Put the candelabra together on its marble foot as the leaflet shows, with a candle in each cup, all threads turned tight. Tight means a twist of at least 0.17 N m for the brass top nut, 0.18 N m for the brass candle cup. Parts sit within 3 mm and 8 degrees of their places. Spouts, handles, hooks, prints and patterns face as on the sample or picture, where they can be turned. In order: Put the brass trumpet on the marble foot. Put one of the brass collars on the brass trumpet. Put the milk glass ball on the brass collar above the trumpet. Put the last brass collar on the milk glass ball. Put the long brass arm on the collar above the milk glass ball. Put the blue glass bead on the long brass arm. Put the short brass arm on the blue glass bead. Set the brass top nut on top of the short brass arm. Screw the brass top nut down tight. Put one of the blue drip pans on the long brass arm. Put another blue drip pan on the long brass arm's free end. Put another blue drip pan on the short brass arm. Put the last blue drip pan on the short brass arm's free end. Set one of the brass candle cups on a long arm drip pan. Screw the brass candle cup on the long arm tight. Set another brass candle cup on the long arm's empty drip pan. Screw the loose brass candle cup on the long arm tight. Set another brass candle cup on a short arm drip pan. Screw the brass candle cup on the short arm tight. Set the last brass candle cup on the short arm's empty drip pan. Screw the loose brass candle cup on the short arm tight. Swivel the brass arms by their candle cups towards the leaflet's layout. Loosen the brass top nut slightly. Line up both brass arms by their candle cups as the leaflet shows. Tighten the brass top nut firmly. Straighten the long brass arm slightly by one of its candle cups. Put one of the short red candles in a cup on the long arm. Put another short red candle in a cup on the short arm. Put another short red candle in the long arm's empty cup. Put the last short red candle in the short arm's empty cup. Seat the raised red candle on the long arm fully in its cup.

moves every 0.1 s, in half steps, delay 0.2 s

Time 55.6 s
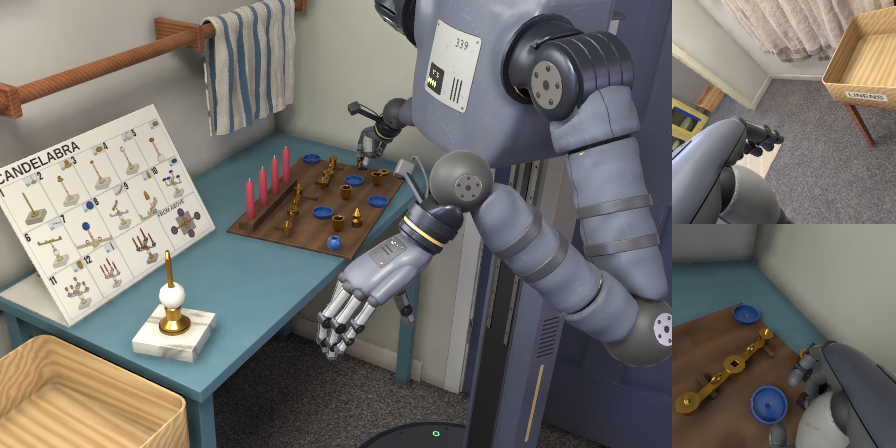C529 R523699687469595498495500600026t516519606i516575607m506543575r490540567l478539560e591625609 L516639433500600500591500541096t515512623i521394624m504394625r487393622l472396602e602638435

R542528555500510498500
R525520536
R511508517
R504502504
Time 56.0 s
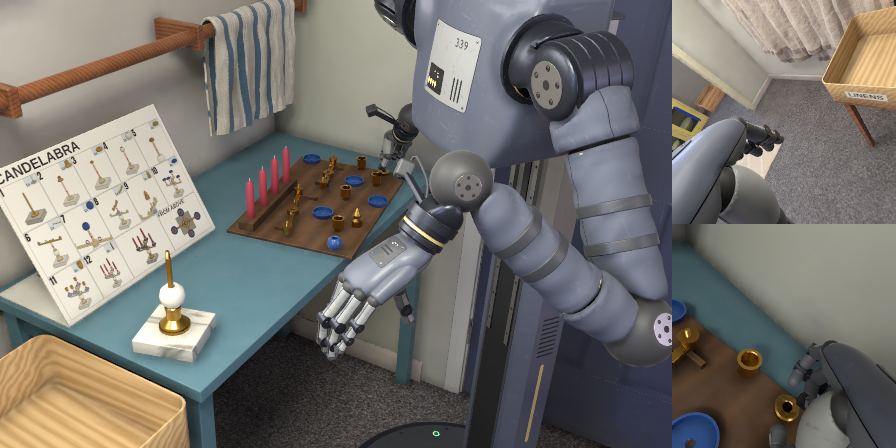C529 R537707703469595502510501600026t516519606i516576607m506543575r490540567l478539560e587625616 L516639434500600500591500541096t515512623i521394624m504394625r487393622l472396602e602638435

hold
hold
R500510498502502500500
R500520498
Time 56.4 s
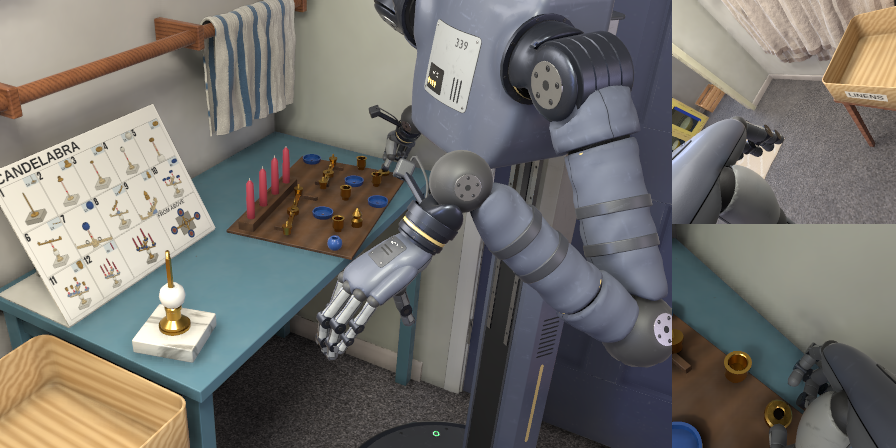C529 R538708705469595503510501600026t516519606i516576607m506543575r490540567l478539560e586624619 L516639433500600500591500541096t515512623i521394624m504394625r487393622l472396602e602638435

R500528498
R498528500
R498524500
R500516500
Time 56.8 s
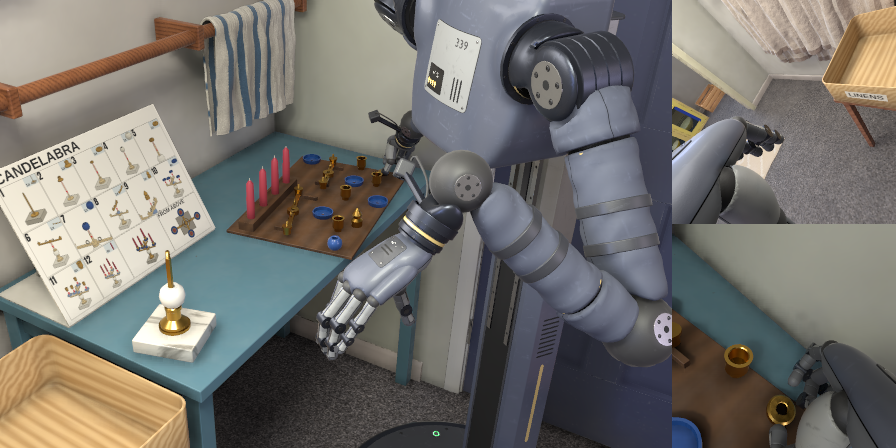C529 R538711705469595504511500599026t516519606i516576607m506543575r490540567l478539560e584627618 L516639433500600500591500541096t515512623i521394624m504394625r487393622l472396602e602638435

hold
hold
Rt500499500
hold
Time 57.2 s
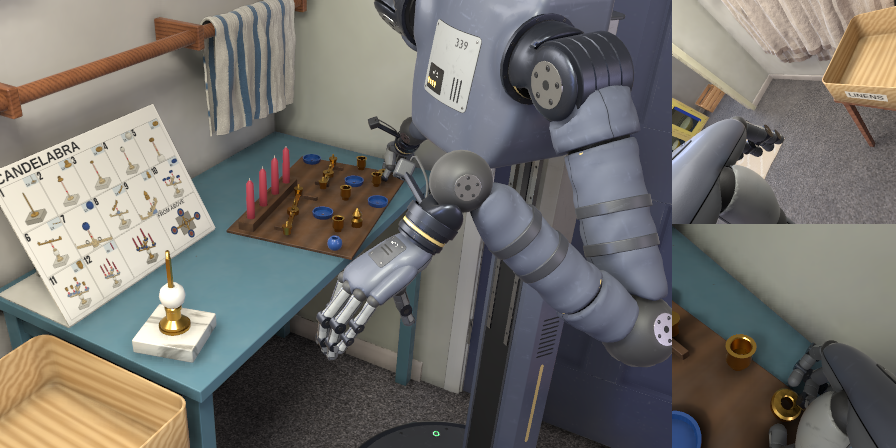C529 R538716705469595504511500599026t516519606i516576607m506543575r490540567l478539560e581628618 L516639433500600500591500541096t515512623i521394624m504394625r487393622l472396602e602638435

Rt500503500i500496500
R500502500500498500500t500504500
Ri500495500
Ri500502500
R500500502t500503500
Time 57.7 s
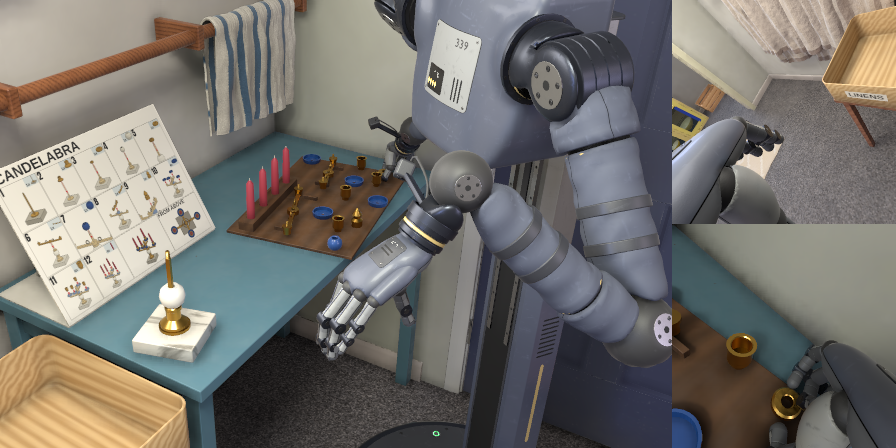C529 R538716705469595503510500600022t517520606i517572607m506543575r490540567l478539560e582628619 L516639433500600500591500541096t515512623i521394624m504394625r487393622l472396602e602638435

R500500502500502500500
R500500502500504500500t500499500i500497500m500500499r500500499l500500499
Rt500500499i501495500m500500497r500500497l501501498
R500500500502498500500t500499500l501500497
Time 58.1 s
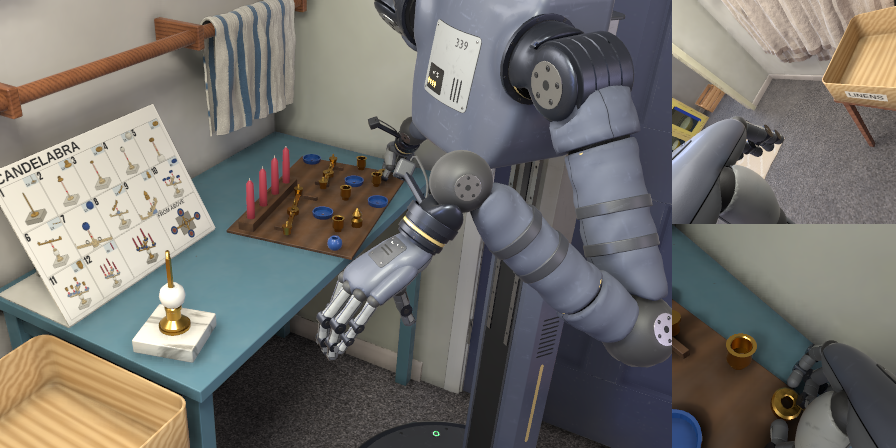C529 R538716705469595503511500599021t517523606i517574607m506543575r490540567l478539560e582628619 L516639433500600500591500541096t515512623i521394624m504394625r487393622l472396602e602638435

Rt500502500i500496499m500500497r500500497l501500497
R500500500500498500500t500502501i500497501m500500502r500500502l500500502
Rt500504501i500496501
Rt501504500i501496500
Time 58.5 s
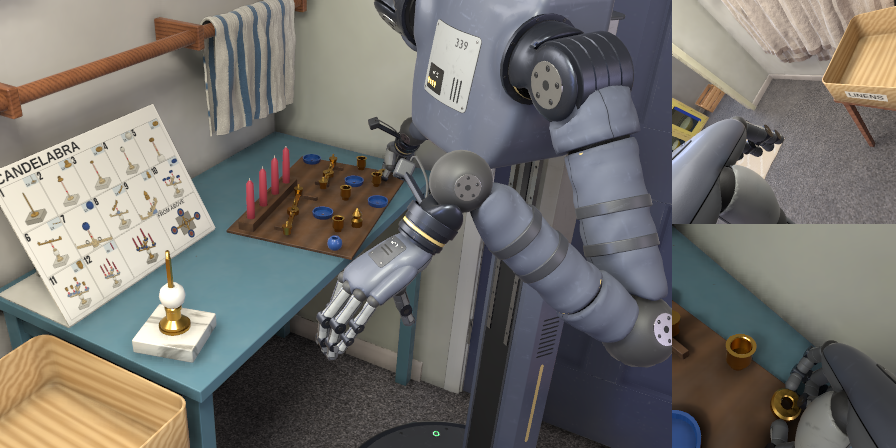C529 R538716705469595504510499599018t517523606i517568607m506544571r490540563l479539557e581628618 L516639433500600500591500541096t515512623i521394624m504394625r487393622l472396602e602638435

R500502500500502500500t501504500
Rt500501499i500498499
Rt500503499i500496499m500500497r500500498l500500498
R500500502i500496498r500500497
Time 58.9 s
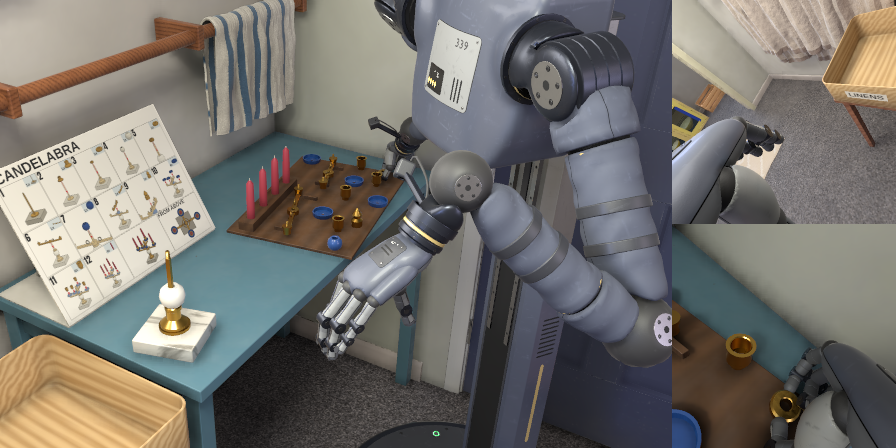C529 R538716705469595504511500599015t517525607i518566608m506543574r490540566l479539560e582628618 L516639433500600500591500541096t515512623i521394624m504394625r487393622l472396602e602638435

R500494502t500504499i501495498m500500497r500500497l501500497
R500486500m500500497r500500497
R500482500m500500497r500500497l501501498
R500478500m500500497r500500497l500500498
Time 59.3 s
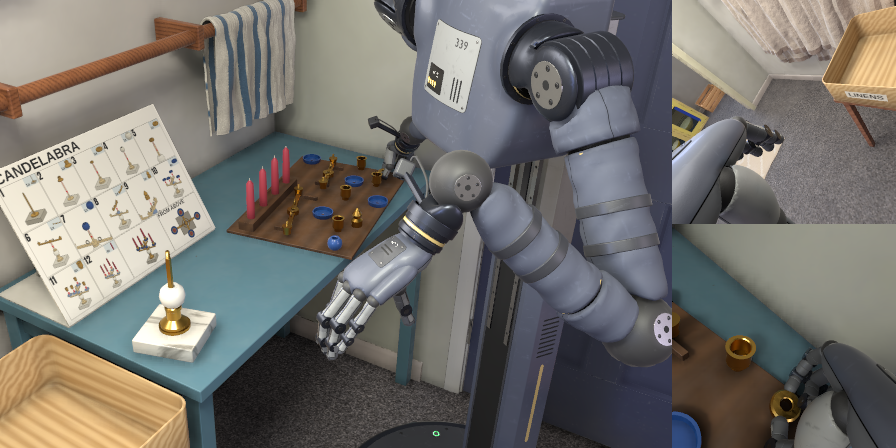C529 R538715705469595504511500599014t517526607i517566608m506543571r490540563l479539557e582628618 L516639433500600500591500541096t515512623i521394624m504394625r487393622l472396602e602638435

R500464500
R498452496500498500500m500500497r500501497l500500498
R480442478500494500500
R461438457500490500500
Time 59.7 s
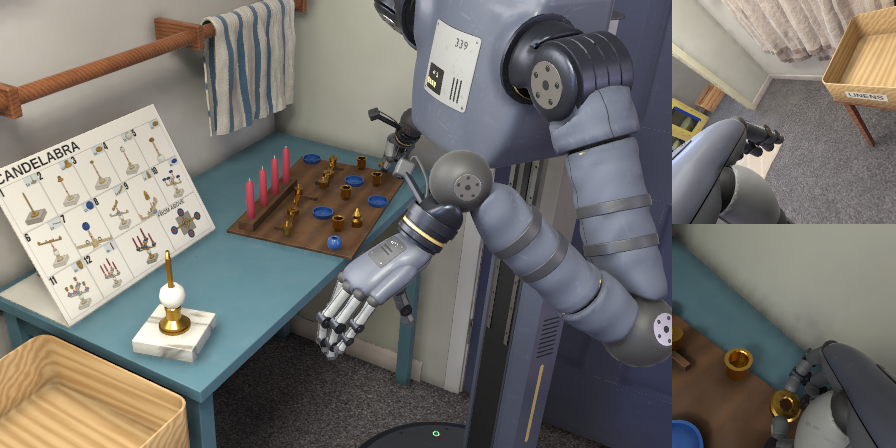C529 R538708705469595504511499599014t517526607i518566608m506544567r490540560l479539555e585626617 L516639433500600500591500541096t515512623i521394624m504394625r487393622l472396602e602638435

R439442435500486500500m500501499r500501499l500501499
R422450418500484500500e519498467
R415458409500480502500e517492483
R413464409498480502500r499501499l500501499e514486497
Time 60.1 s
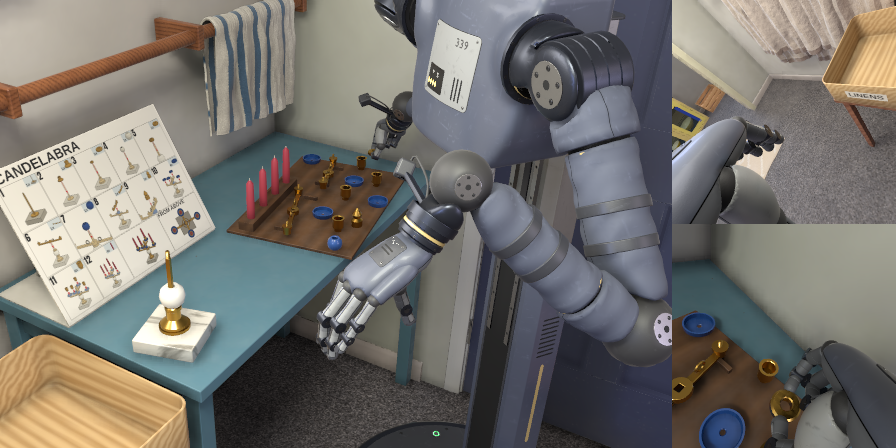C529 R528696694469595502502499600014t517526607i518566608m506544565r490541558l478540553e591624611 L516639433500600500591500541096t515512623i521394624m504394625r487393622l472396602e602638435

R411470407498480500500e506492504
R411474405500478500500e496502502
R413476403500478500500e488516497
R413476403498476500500
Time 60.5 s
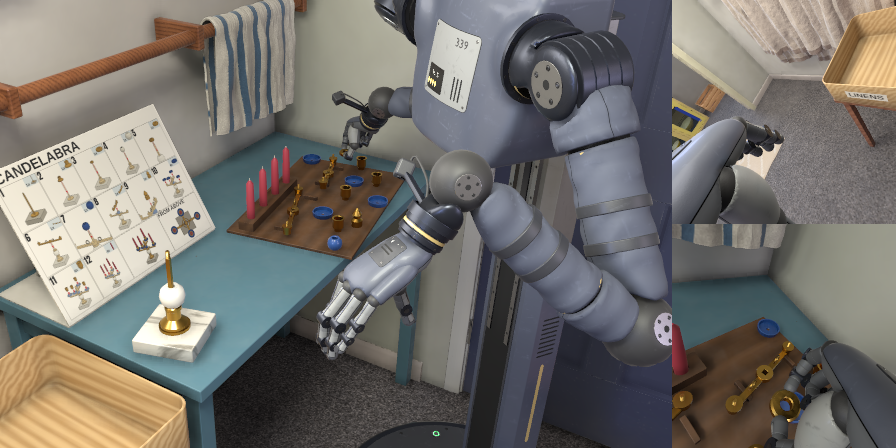C529 R508688673470595497487499599014t517526607i518566608m506545565r490542557l478542552e593623609 L516639433500600500591500541096t515512623i521394624m504394625r487393622l472396602e602638435

R413476401498472502500
R417474401498468502500
R422476398500464500500
R426476396500460500500e470510528
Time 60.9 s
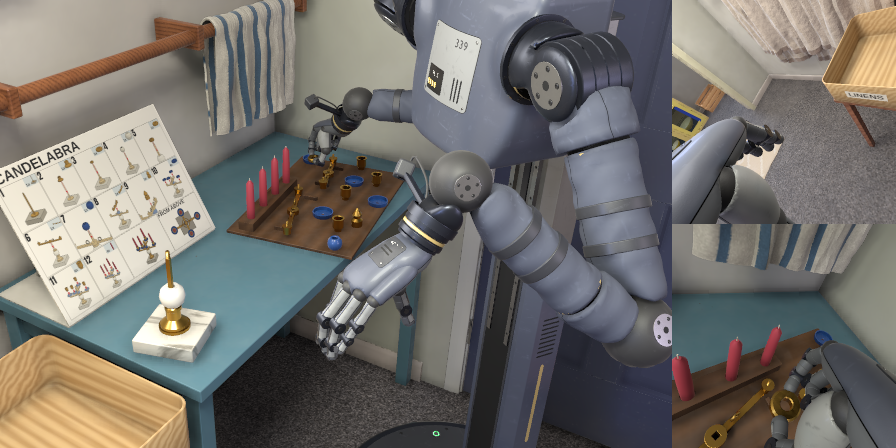C529 R489682651470595491468499595014t517526607i518566608m506545565r490542557l478542552e589627608 L516639433500600500591500541096t515512623i521394624m504394625r487393622l472396602e602638435

R428474394498454500500e466502546
R430476390498450500500e456490573
R435476389500446500500e446494570
R438476389500442500500e437502561
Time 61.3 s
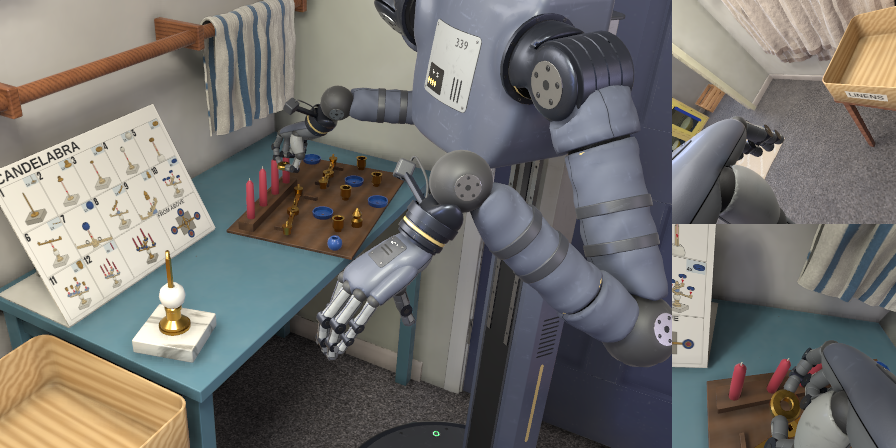C529 R473677627475595482440500580014t517526607i518566608m506545565r490542557l478542552e583630614 L516639433500600500591500541096t515512623i521394624m504394625r487393622l472396602e602638435

R441476385498438500500e423500564
R445476385498436500500e406492569
R451476388498434500500
R454478390498432500500
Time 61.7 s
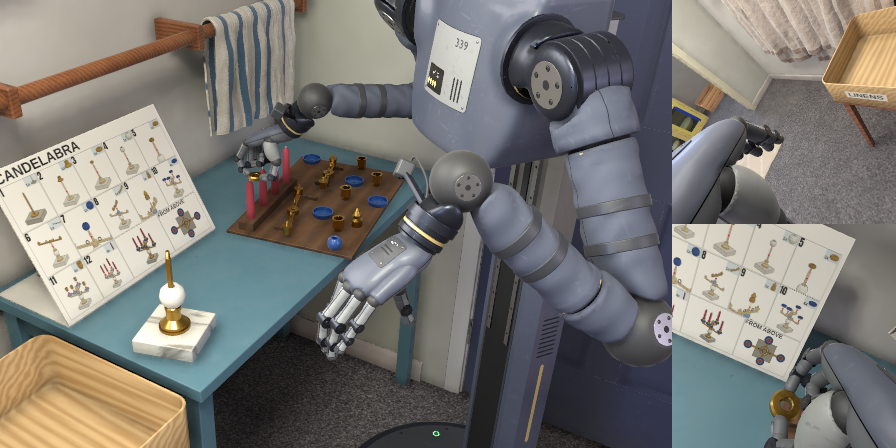C529 R460672601486595473411500545014t517526607i518566608m506545565r490542557l478542552e568630628 L516639433500600500591500541096t515512623i521394624m504394625r487393622l472396602e602638435

R456478394498432500500
R460478397498434500500
R462478395498434500500
R462478395498432502500
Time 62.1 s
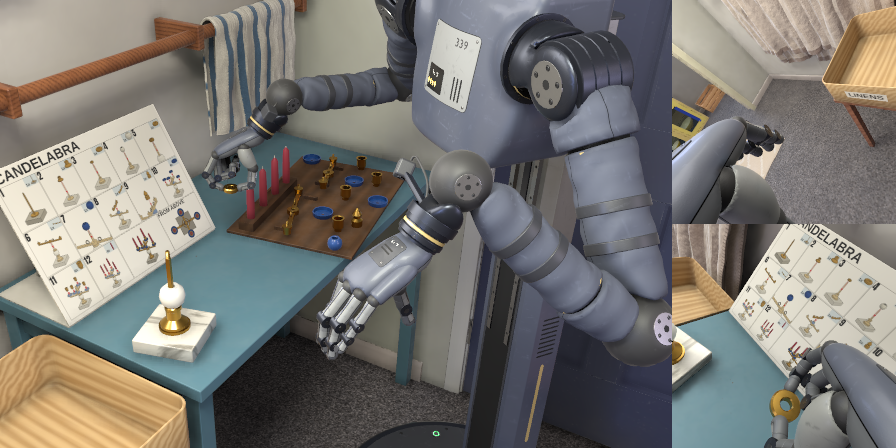C529 R451667577501595470400500496014t517526607i518566608m506545565r490542557l478542552e543626641 L516639434500600500591500541096t515512623i521394624m504394625r487393622l472396602e602638435

R460480395498432500500
R458482394498434500500e376502446
R454484390498434500500e388522415
R455486384498436500500
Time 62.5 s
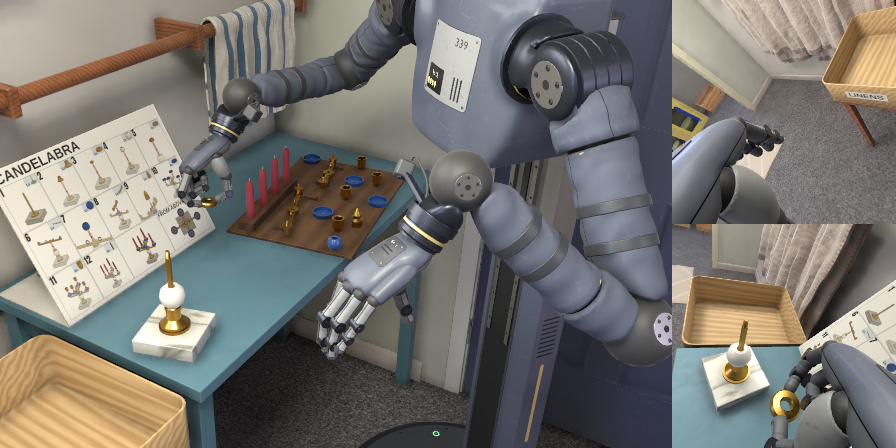C529 R443663554517595475415501447014t517526607i518566608m506545565r490542557l478542552e512621641 L516639433500600500591500541096t515512623i521394624m504394625r487393622l472396602e602638435

R459490388496444502500
R463498403496454502500
R473504432498470500500
R483506461500486500500
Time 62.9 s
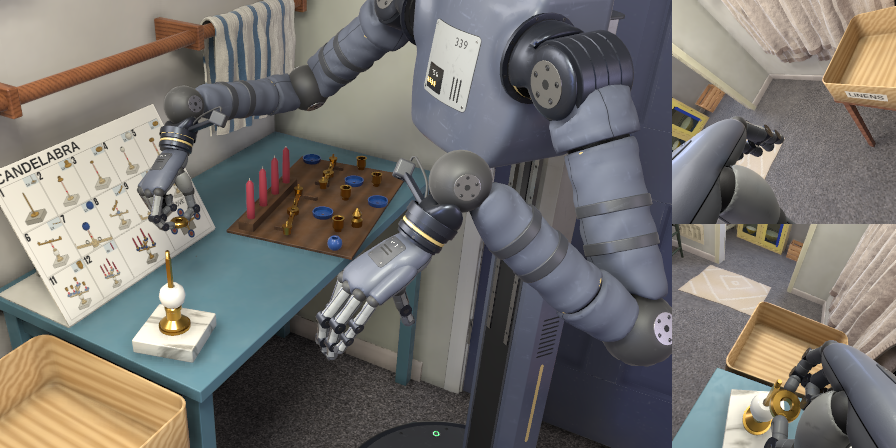C529 R436661533526595483444500417014t517526607i518566608m506545565r490542557l478542552e489625620 L516639433500600500591500541096t515512623i521394624m504394625r487393622l472396602e602637435

R493504483
R498500496
hold
R500500500
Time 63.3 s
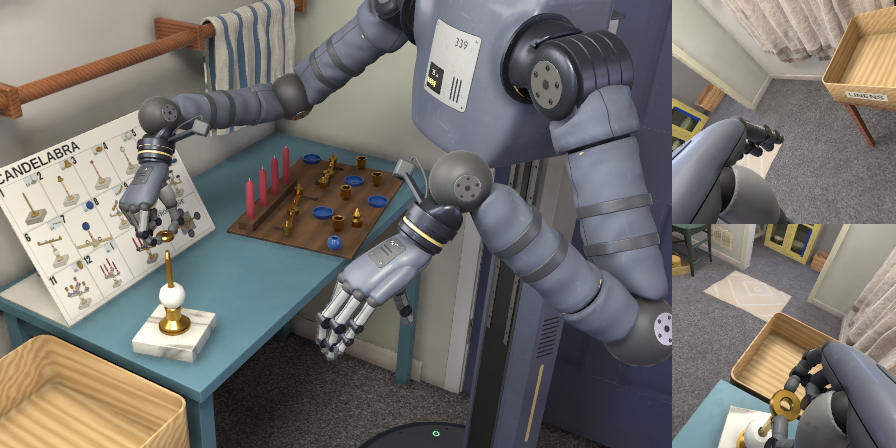C529 R432663523528595487457500410014t517526607i518566608m506545565r490542557l478542552e482626608 L516639433500600500591500541096t515512623i521394624m504394625r487393622l472396602e602637435

R500502500
R500512500
R502524500
R504528500
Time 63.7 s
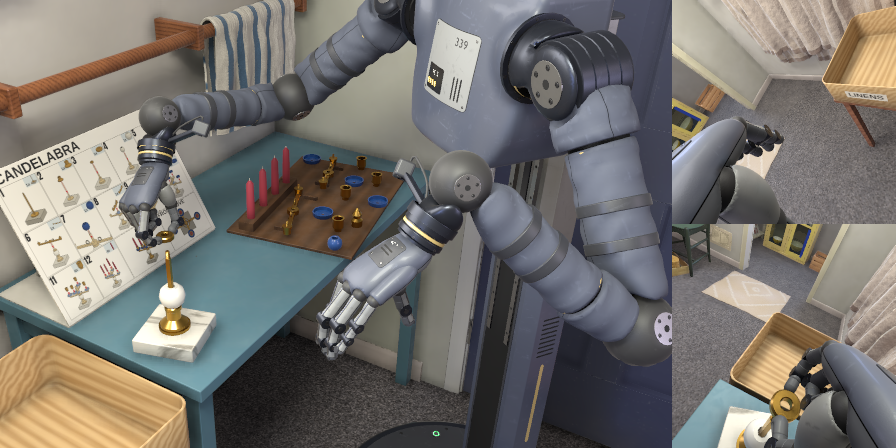C529 R431663523528595486456500410014t517526607i518566608m506545565r490542557l478542552e482626608 L516639433500600500591500541096t515512623i521394624m504394625r487393622l472396602e602637435

R502528500
R500530500
R500534500
R500546502
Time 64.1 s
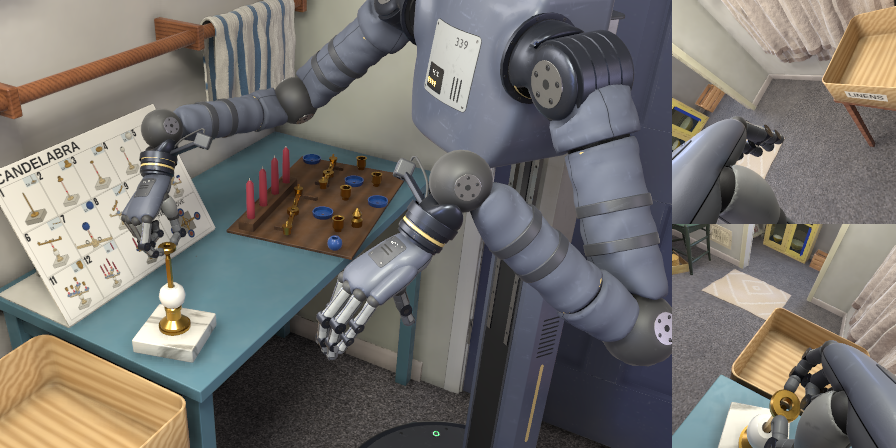C529 R432669523528595486456500410014t517526607i518566608m506545565r490542557l478542552e483628607 L516639433500600500591500541096t515512623i521394624m504394625r487393622l472396602e602637435

R500558500
R500560500
R502552500
R502536500
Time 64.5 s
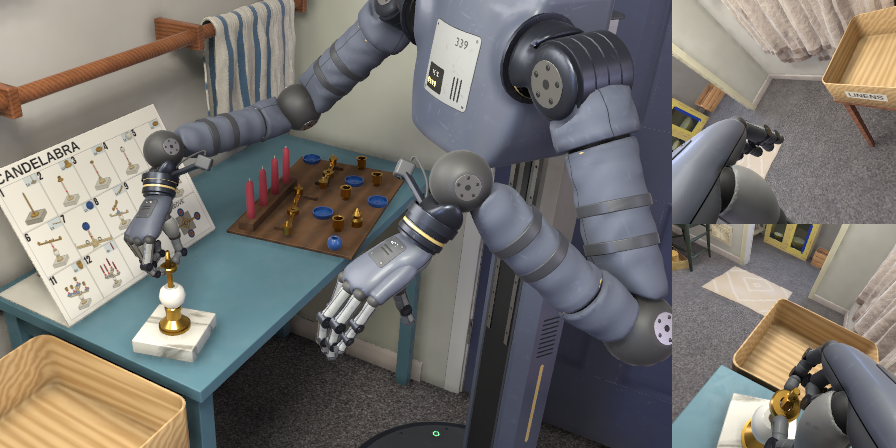C529 R432681523528595486456500410014t517526607i518566608m506545565r490542557l478542552e485630605 L516639433500600500591500541096t515512623i521394624m504394625r487393622l472396602e602637435

R500522500
hold
R500502500
Ri500496499
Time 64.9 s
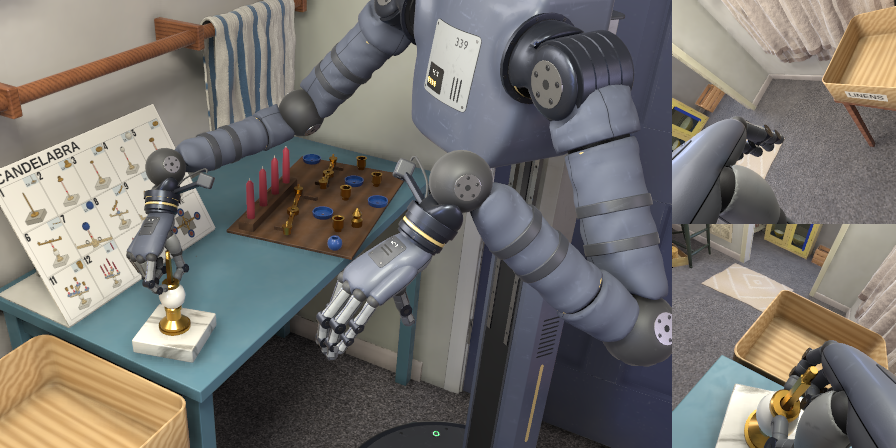C529 R432688523528595486456500410014t517526607i518566608m506545565r490542557l478542552e487632602 L516639433500600500591500541096t515512623i521394624m504394625r487393622l472396602e602637435

Rt499501499i500497500m500500501r500500501l501499501
Ri500498500
R500500500t500500499i500499500l500500501
Rt500499500i500500499m500500499r500500499l500501499
Rt500498500i500502499m500500499
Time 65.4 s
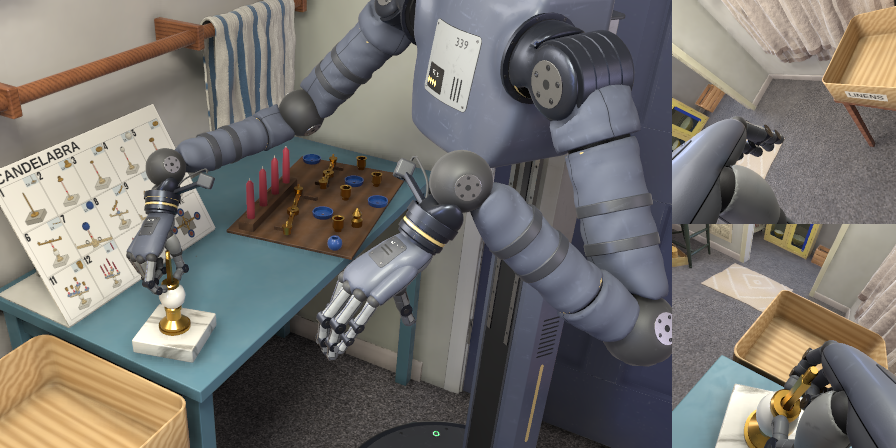C529 R432688523528595486456500410014t517526606i517567608m506545566r490542558l478541553e487632602 L516639433500600500591500541096t515512623i521394624m504394625r487393622l472396602e602637435

Rt500496500i500503499
Rt500495501i500504500
Rt499494500i499507500m500499504r500500502l501498503
Rm500500506r500499506l500499503
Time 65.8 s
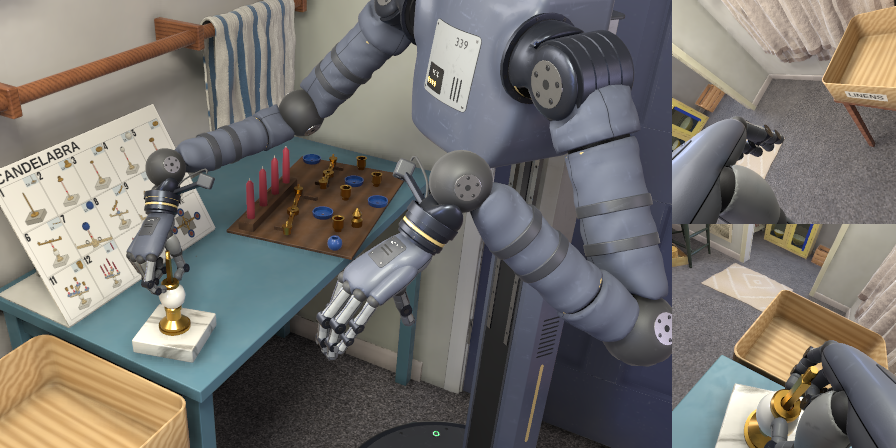C529 R432688523528595486456500410019t517523606i517569607m506545565r490542557l478542552e487632602 L516639433500600500591500541096t515512623i521394624m504394625r487393622l472396602e602637435

Rm500500506l501497504
Rm500500505l501498503
Rr500500502l501499503
R500498500m500500502r500500502
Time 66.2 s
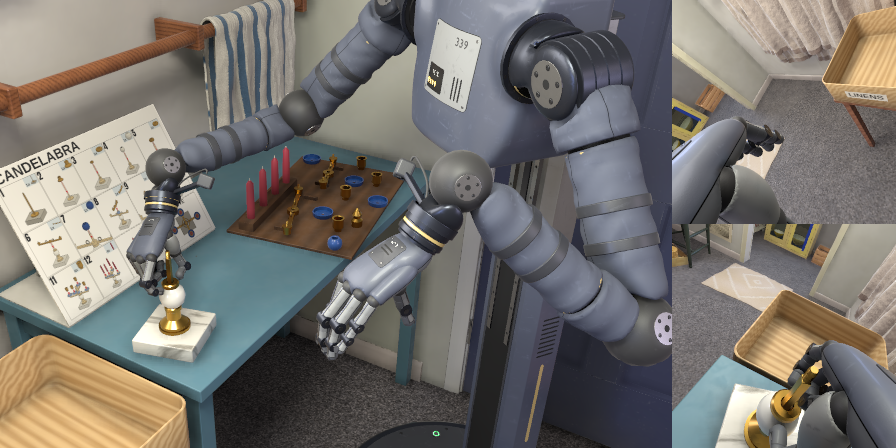C529 R432688523528595486456500410027t516518606i516575608m506544571r490541562l479539556e487632602 L516639433500600500591500541096t515512623i521394624m504394625r487393622l472396602e602637435

R498498502r500500502l500500502
R490498505m500500501r500500502
R479496510l500500501
R465496517
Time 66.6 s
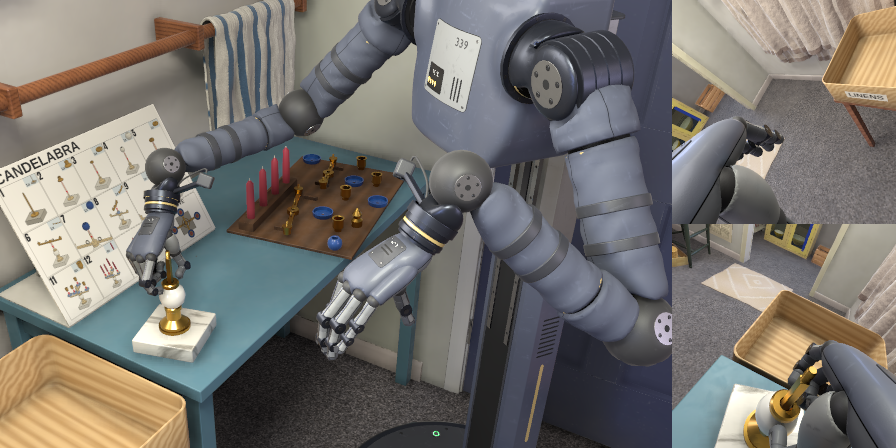C529 R432688523528595486456500410027t516518606i516576608m506544573r490541565l479539558e487632602 L516639433500600500591500541096t515512623i521394624m504394625r487393622l472396602e602637435

R454496522
R458494519
R473496514
R487498507
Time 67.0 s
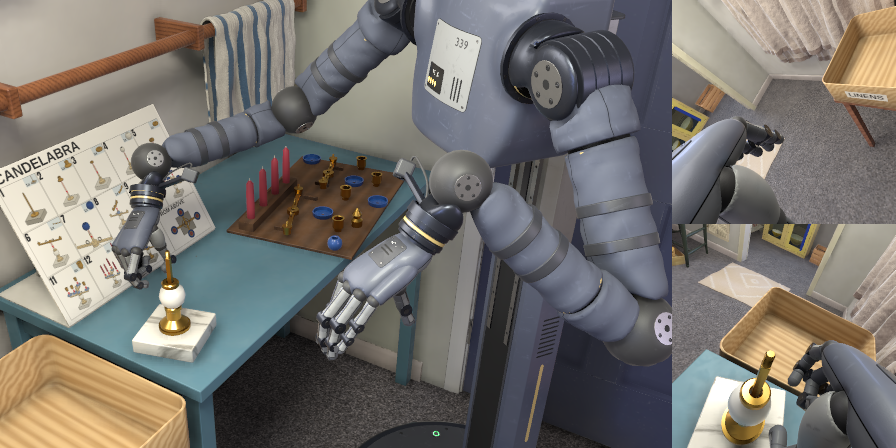C529 R423687527528595486456500410027t516518606i516576608m506544574r490541566l478539559e483630600 L516639433500600500591500541096t515512623i521394624m504394625r487393622l472396602e602637435

R496498502
hold
hold
hold
Rt501499504i500503506m500500504
